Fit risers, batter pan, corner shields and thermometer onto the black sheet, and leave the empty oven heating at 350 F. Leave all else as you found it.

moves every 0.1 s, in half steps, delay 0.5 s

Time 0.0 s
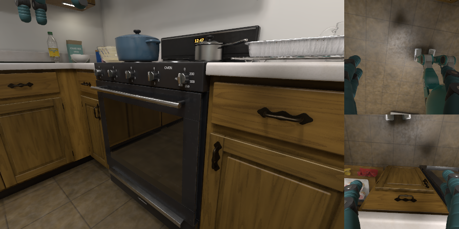C517 R543479301500600499417501555126t500425646i512574647m488574647e596433250 L454481319500600500584500445126t500575645i512426647m488426647e387428286

hold
R500494500e500504504 L500496500
R500482500e502510510 L500484500e498486500
R500468498e500506512 L500468498e496472500
R500454498502500498500e496494510 L500456498502500500500e496464500
R500444498e492484508 L500444500e496464502
R500452500e492480504 L498452500e496468504
R498462500e492478500 L500462500500500498500e494468504
R498462500e494474498 L500464500e494466506
R500460498e492468496 L500460498e494464508
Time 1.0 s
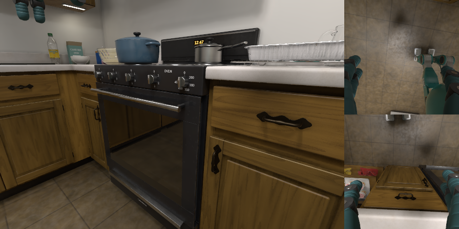C517 R543478300501600500416501555126t500425646i512574647m488574647e596438251 L454480318500600500584500445126t500575645i512426647m488426647e387430285

R500456498502500500500e490466494 L500456498502500500500e494464510
R500454498e488464492 L500454500e494464512
R500458500e486464490 L500456500e494468516
R500462500e484466488 L500460500e496474520
R500464502e480470488 L502464500e496486528
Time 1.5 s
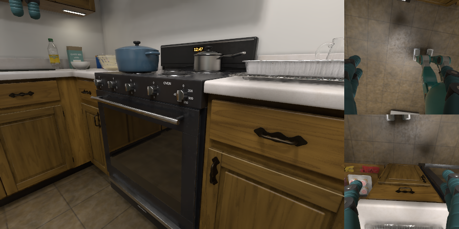C517 R542476299501600500416501555126t500425646i512574647m488574647e593444251 L453479316501600501584499445126t500575645i512426647m488426647e385432285

R500474502498500500500e478478486 L502472502e498504540
R502492504496500502500e482492490 L502486504498500502500e504520542
R504508504e492512498 L504500504
R504514502 L502512502496500502500
L502500502
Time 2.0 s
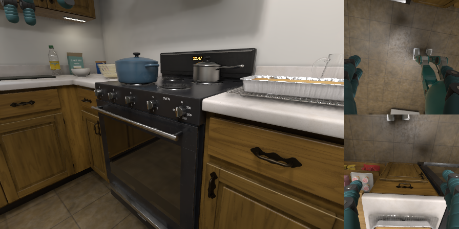C517 R541480297501600501416500555126t500425646i512574647m488574647e589449247 L452483315501600502584500445126t500575645i512426647m488426647e383438287

hold
hold
R500496500 E504500
E520500
E541499
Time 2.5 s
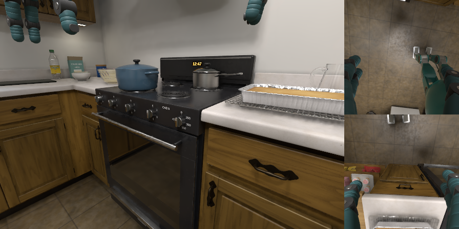C517 R541487297500600499416501555126t500425646i512574647m488574647e585457244 L452489315500600499584500445126t500575645i512426647m488426647e383449294

E552499
E543499
hold
hold
hold
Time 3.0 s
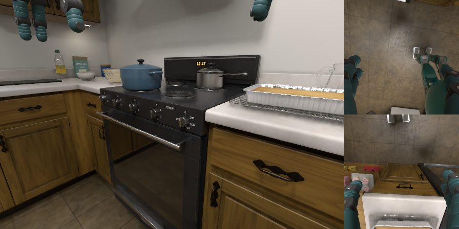C517 R544486295500600499419500558126t500425646i512574647m488574647e586456241 L456489317500600500581500442126t500575645i512426647m488426647e385449299

hold
hold
hold
R524498480e527486476 L531498497e533542553
R550496456e552470446 L566498495e573570592
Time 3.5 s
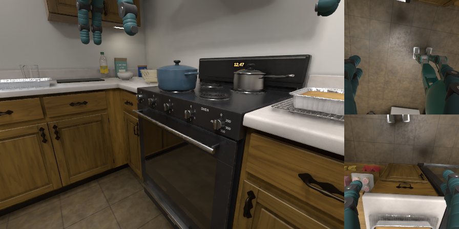C517 R555486287500600499430501571126t500425646i512574647m488574647e587456226 L472489323500600500570500429126t500575645i512426647m488426647e400449317

R560498428e552460410 L592500478e618554576
R568496418e550452394 L600498474e620518554
R570496412e542452386 L588498474e598492532
R570496410500500500500e534466386 L564498480502500500500e568480516
R570494412e528486392 L534498490e532484506
R568498416e524502402
R558498430
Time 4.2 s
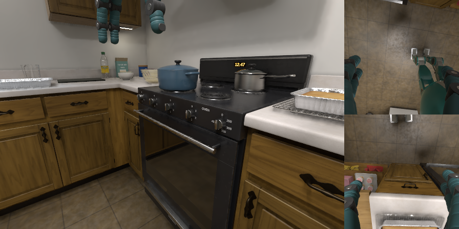C517 R563486277500600500430501572126t500425646i512574647m488574647e594451214 L484489320500600499570499428126t500575645i512426647m488426647e415459329

R544496446
R522498470
hold
R500500502
hold
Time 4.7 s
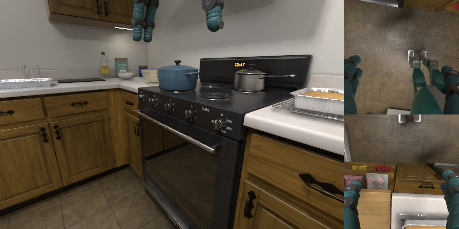C517 R582485254500600500430500572126t500425646i512574647m488574647e604444185 L498489316500600500570500429126t500575645i512426647m488426647e431456334

hold
hold
R500500500 B498501503
B494504511
B487509523
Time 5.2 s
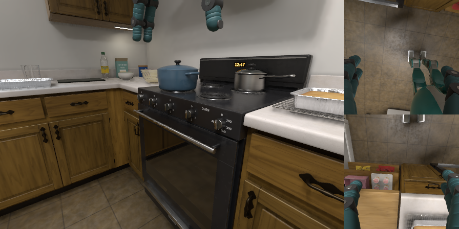C517 R587485246500600500430500572126t500425646i512574647m488574647e605445176 L498489316500600500570500429126t500575645i512426647m488426647e431456334

L496498500 B479514535
B472518546
B467522555
B462525564
B458526570
B455527575
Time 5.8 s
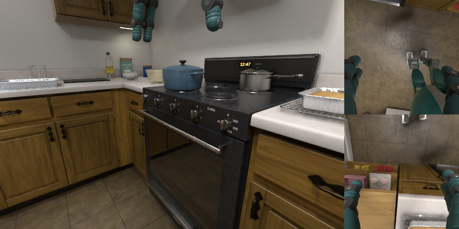C517 R587485246500600500430500572126t500425646i512574647m488574647e604445177 L498489316500600500570500429126t500575645i512426647m488426647e430456334

B453528578
B453529578
B454529577
B456527574
B459525569
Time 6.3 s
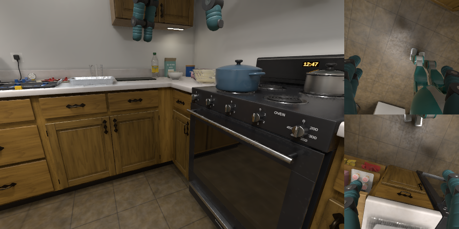C517 R587485246500600499430500572126t500425646i512574647m488574647e605445176 L498489317500600500570500429126t500575645i512426647m488426647e431456334

B463523562
B468520553
B475516542
B482512531
B489508520
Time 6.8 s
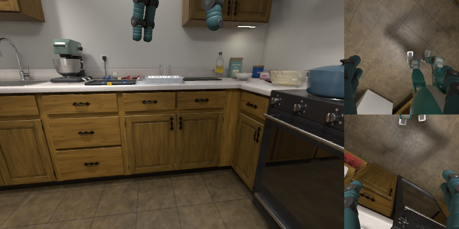C517 R587485246500600499430501572126t500425646i512574647m488574647e605445176 L498489316500600500570500429126t500575645i512426647m488426647e431456334

hold
hold
hold
hold
hold
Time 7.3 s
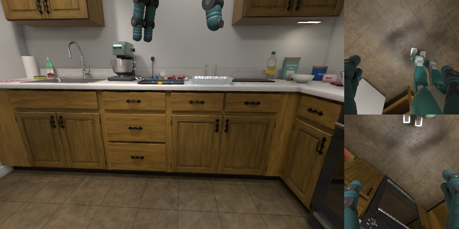C517 R587485246500600499430501572126t500425646i512574647m488574647e605445177 L498489316501600500570500428126t500575645i512426647m488426647e432456334

hold
hold
hold
E498500
E482503
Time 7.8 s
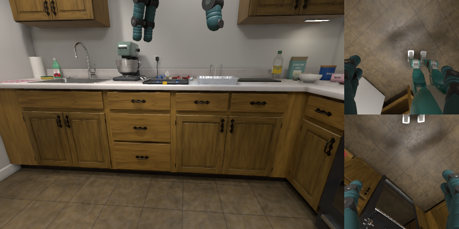C517 R587485246500600499430500572126t500425646i512574647m488574647e605445177 L498489316500600500570500429126t500575645i512426647m488426647e431456334

E453509
E418515
E389521
E374523
E377523
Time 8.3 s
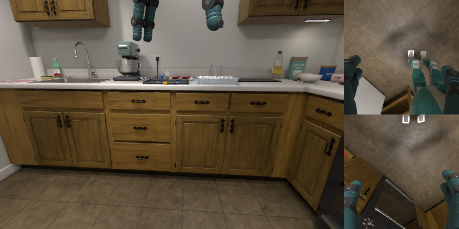C517 R587485246500600500430500572126t500425646i512574647m488574647e605445177 L498489316500600500570500429126t500575645i512426647m488426647e431456334

E397519
E431513
hold
hold
hold
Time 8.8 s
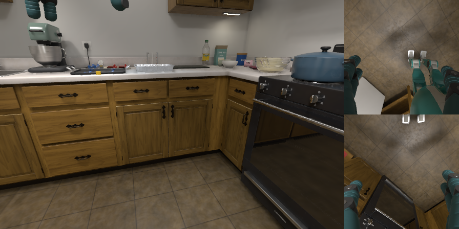C522 R571483280500600500407500537126t500425646i512574647m488574647e616443224 L461487308500600500593500463126t500575645i512426647m488426647e393454297

hold
hold
hold
hold
B502500501
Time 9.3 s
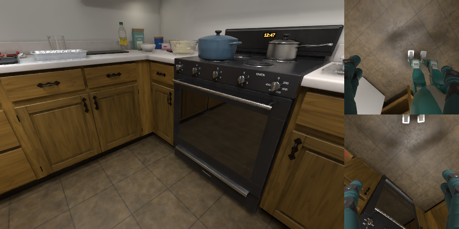C526 R546481303500600500400500500126t500425646i512574647m488574647e608442267 L434485288500600500600500500126t500575645i512426647m488426647e374453253

B505502503
B509504505
B513506507
B518507510
B523509513
B527511516
B530513518
B534515519
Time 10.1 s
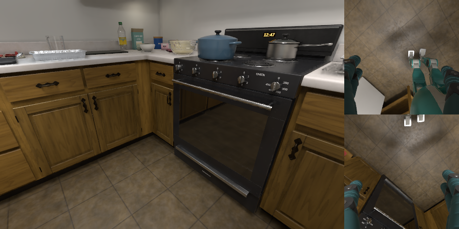C526 R546481303500600500400500500126t500425646i512574647m488574647e608442267 L433485288500600500600500500126t500575645i512426647m488426647e374453252

B538516521
B542518524
B545519526
B548521528
B551522530
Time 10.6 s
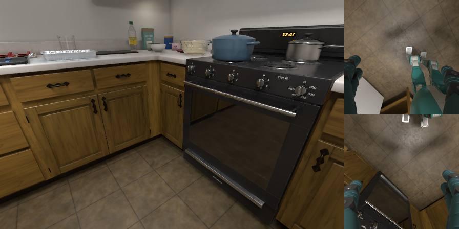C526 R546481303500600500400500500126t500425646i512574647m488574647e608442267 L433485288500600500600500500126t500575645i512426647m488426647e374453252

B554523531
B557525533
B559526535
B561527536
B564528537
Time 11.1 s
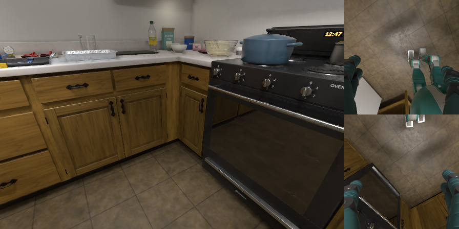C526 R546481303500600500400500500126t500425646i512574647m488574647e608442267 L433485288500600500600500500126t500575645i512426647m488426647e374453252

B565529537
B566529538
B568530539
B569531540
B568531540
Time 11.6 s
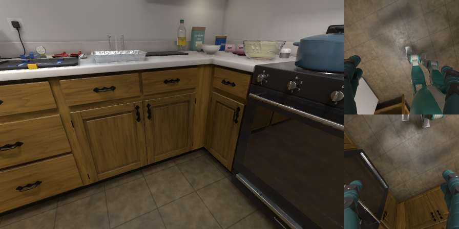C526 R546481303500600500400500500126t500425646i512574647m488574647e608442267 L433485288500600500600500500126t500575645i512426647m488426647e374453252

B569531541
B569531541
B569530540
B569530540
B568530539
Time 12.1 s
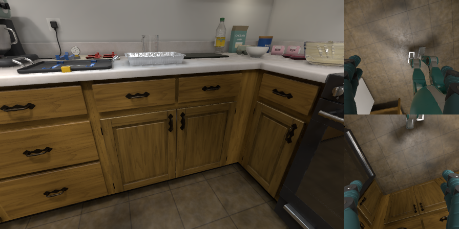C526 R546481303500600500400500500126t500425646i512574647m488574647e608442267 L433485288500600500600500500126t500575645i512426647m488426647e374453252

B567530539
B566529538
B564528537
B562527536
B560527535
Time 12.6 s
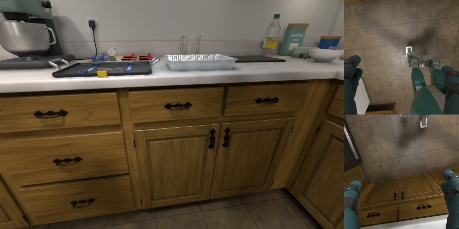C526 R546481303500600500400500500126t500425646i512574647m488574647e608442267 L433485288500600500600500500126t500575645i512426647m488426647e374453252

B558526534
B556524532
B553522530
B550521529
B546520527
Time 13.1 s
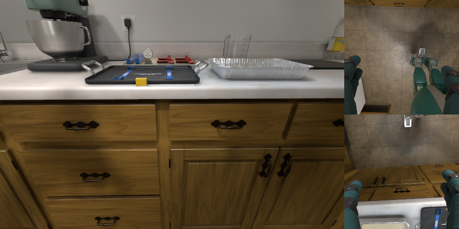C526 R546481303500600500400500500126t500425646i512574647m488574647e608442267 L433485288500600500600500500126t500575645i512426647m488426647e374453252

B543519525
B540517523
B536516521
B532514519
B528512516
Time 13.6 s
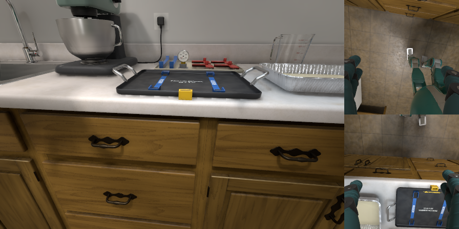C526 R546481303500600500400500500126t500425646i512574647m488574647e608442267 L433485288500600500600500500126t500575645i512426647m488426647e374453252

B525510514
B520508512
B516506509
B512505506
B507503504
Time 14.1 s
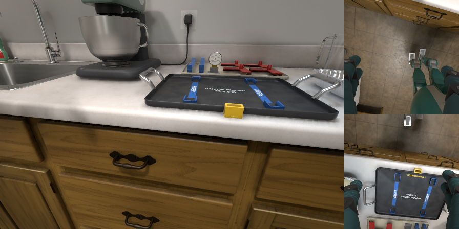C526 R546481303500600499400500500126t500425646i512574647m488574647e608442267 L433485288500600500600500500126t500575645i512426647m488426647e374453252

hold
hold
hold
hold
hold
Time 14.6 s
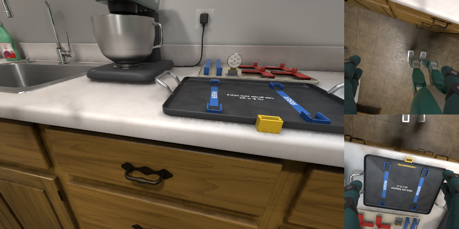C526 R546481303500600500400500500126t500425646i512574647m488574647e608442267 L433485288500600500600500500126t500575645i512426647m488426647e374453252

R520512520500508500500t500504500i500496500m500496500 Lt500496500i500504500m500504500
R544526536500516500500t500512500i500488500m500488500 Lt500488500i500512500m500512500
R564538550500520500500 Lt500488500i500512500m500512500
R572542560500524500500t500510499i500489499m500489499 Lt500490500i500511500m500511500
R574544564500526500500t500507499i500489499m500489499 Lt500493500i500511500m500511500
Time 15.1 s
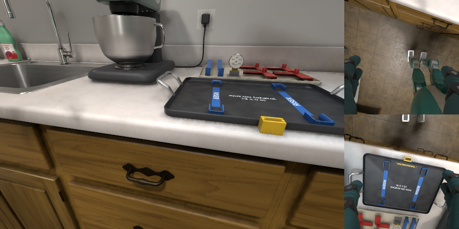C526 R546481303500600500400500500126t500425646i512574647m488574647e608442267 L433485288500600500600500500126t500575645i512426647m488426647e374453252

R576544564502526500500t500506500i500489500m500489500 Lt500494500i500511500m500511500
R576544564502526500500t500506500i500488500m500488500 Lt500495500i500511500m500511500
R576544562502526500500t500506500i500487500m500487500e504516502 Lt500494500i500511500m500511500
R574546562502526500500t500508500i500488500m500488500 Lt500493500i500511500m500511500
R570542560502526498500t500508500i500488500m500488500 Lt500492500i500511500m500511500
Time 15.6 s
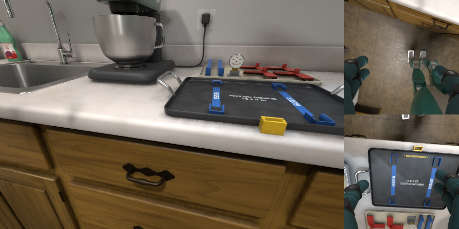C526 R557488313500600499401500514106t500437646i512561647m488561647e612446265 L433485288500600500600500500106t500562646i512439647m488439647e374453252

R560536552500522498500t500509500i500488500m500488500 Lt500491500i500512500m500512500
R546528538500516500500t500509500i500488500m500488500 Lt500491500i500512500m500512500
R524514520t500509500i500488500m500488500 Lt500491500i500512500m500512500
R508504506t500510500i500488500m500488500 Lt500491500i500513500m500513500
Rt500512500i500495500m500495500 Lt500489500i500511500m500511500
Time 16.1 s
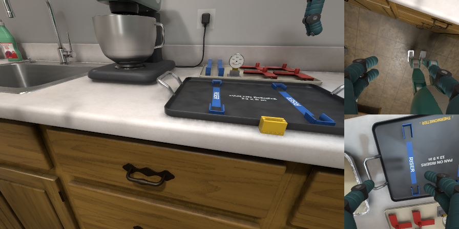C526 R578500330500600500407500538079t500447645i512543646m488543646e614452265 L433485288500600500600500500081t500553646i512456647m488456647e374453252

R498500500t500512500i500495500m500495500 Lt500488500i500506500m500506500
Rt500512500i500497500m500497500 Lt500487499i500504499m500504499
Rt500504500i500498500m500498500 Lt500493499 B503500503
Rt500511497i500489497m500489497 Lt500493498i500507498m500507498 B513499512
Rt500505500i500499500m500499500 Lt500498500i500501500m500501500 B527497525
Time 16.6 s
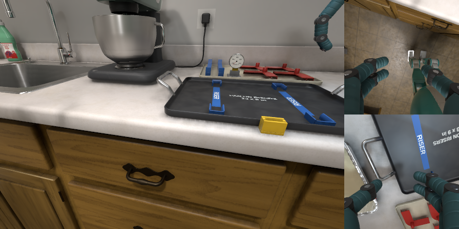C526 R588506339500600500413500549048t500461646i512526647m488526647e612456268 L433485288500600500600500500050t500540646i512473647m488473647e374453252

Rt500511497i500493498m500493498 Lt500496501i500499501m500499501 B542496537
Rt500499501i500504501m500504501 Lt500494498i500503499m500503499 B553496546
Rt500499501 Lt500498500i500498500m500498500 B559496552
Lt500499500 B558497552
Rt500499501 Li500497501m500497501 B553497547
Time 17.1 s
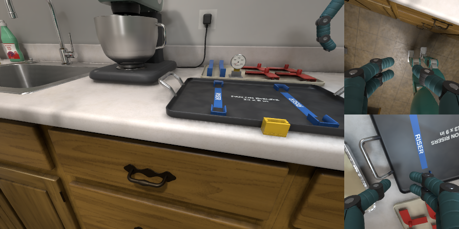C525 R588506339500600500413500549027t500475645i512519646m488519646e612456269 L433485288500600500600500500027t500525645i512481646m488481646e374453253

B543497539
B530498528
B515499514
hold
hold
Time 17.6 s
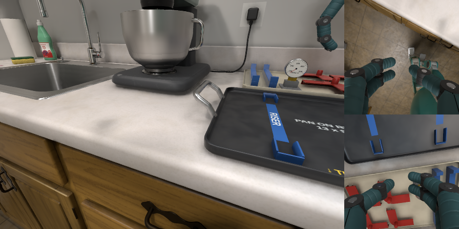C526 R588507339500600500413500549023t500479645i512519646m488519646e612455268 L433485288500600500600500500022t500521645i512481646m488481646e374452252

hold
hold
hold
hold
hold
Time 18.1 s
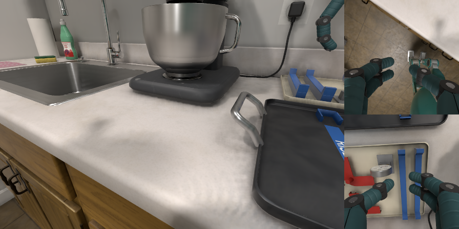C526 R588507339500600499413500549024t500479646i512520646m488520646e612455268 L433485288500600500600500500024t500521645i512480647m488480647e374452252

hold
hold
R506520516
R512540534
R516560546
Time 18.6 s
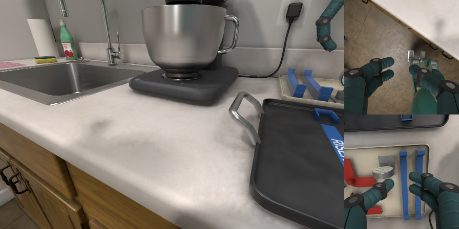C526 R588507339500600500413500549024t500479646i512520646m488520646e612455268 L433485288500600500600500500024t500521645i512480647m488480647e374453252

R518566552500498500500
R514568540
R508560522
R504552508
R502544502
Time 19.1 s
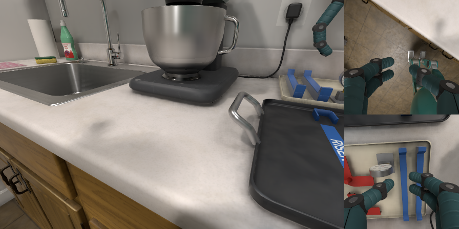C526 R589511342500600500413500549024t500479646i512520646m488520646e610458271 L433485288500600500600500500024t500521645i512480647m488480647e374453252

R500532500
R500522500
R500512500
hold
Ri500502501
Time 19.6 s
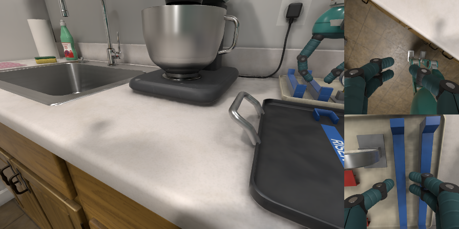C526 R592527351500600499412500548024t500479646i512520646m488520646e603467277 L433485288500600500600500500024t500521645i512480647m488480647e374453252

Rm500502501
R496504502500500498500t500504500i500498501m500498501
Rt500505500i500496501m500497501
Rt500505500i500496500m500496500
Ri500495500m500495500
